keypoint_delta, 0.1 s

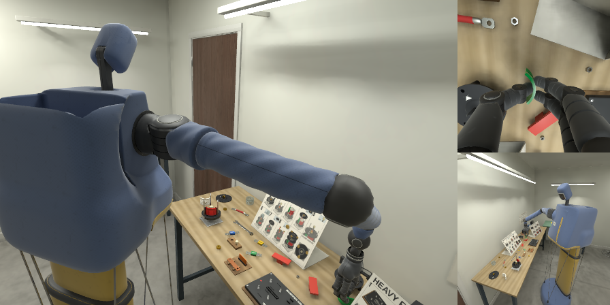R 496 868 820, -4 100 -3, -85 -5 -53, 0, tips 0 -11 176, 15 8 178, -15 10 178. Base. Camera 1780, 1 32 95, 100 -3 0

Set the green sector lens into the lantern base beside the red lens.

R499484499500500501500500501t500509496i500493496m500493497 B500500500
